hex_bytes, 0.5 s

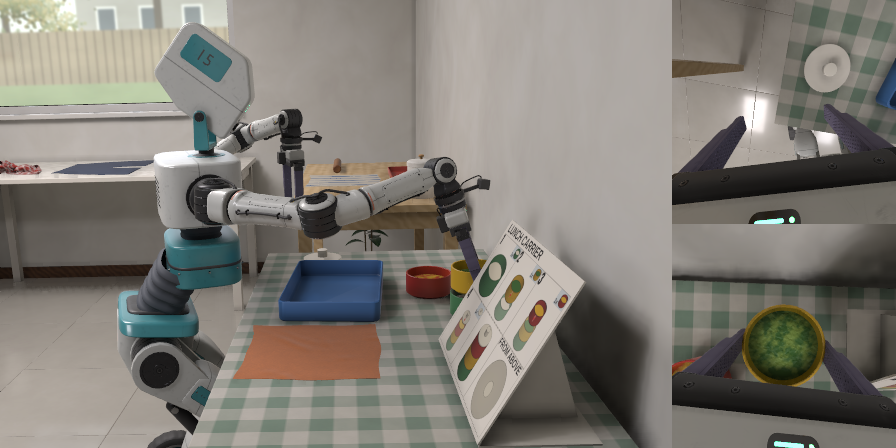R 320 468 1508, 34 94 -4, -13 0 -99, 117. L -145 396 2103, 0 100 0, 31 0 -95, 128. Base. Camera 571, -1 22 98, 100 3 0

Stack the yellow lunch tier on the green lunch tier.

7BE7F88B0800800800240800800800800800800000800800800
